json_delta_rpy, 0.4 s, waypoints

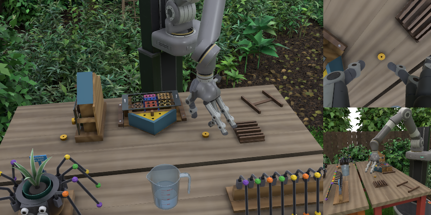R 492 -289 87, 0 0 -100, 100 8 0, 60, tips 0 -44 176, 30 122 159, 0 39 178, -30 124 157. Base. Camera 1219 -1091 863, -64 53 -56, 65 76 -4

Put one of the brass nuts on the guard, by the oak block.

{"arm": {"position": {"x": 17.8, "y": 3.4, "z": -24.0}, "rotation": {"roll": -0.3, "pitch": -0.2, "yaw": 2.8}, "grip": 0.36, "thumb": {"thumb_x": 0.0, "thumb_y": 4.9, "thumb_z": -0.5}, "index": {"index_x": 0.0, "index_y": 3.4, "index_z": -3.5}, "middle": {"middle_x": 0.0, "middle_y": 0.0, "middle_z": 0.6}, "ring": {"ring_x": 0.0, "ring_y": -0.3, "ring_z": 1.0}}}
